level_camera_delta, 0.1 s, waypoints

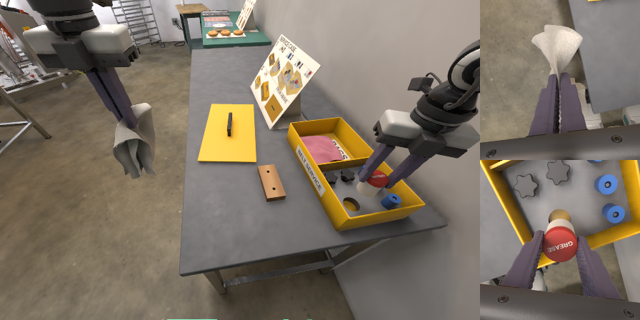R 329 348 253, 0 100 -1, 94 0 -33, 44. L -243 229 320, 0 100 0, 100 0 5, 4. Base. Head 0 48. Camera 502, 0 74 67, 100 0 0

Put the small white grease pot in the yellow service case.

R499528500500501500496 L500500500499501500496 B500500500 E501500
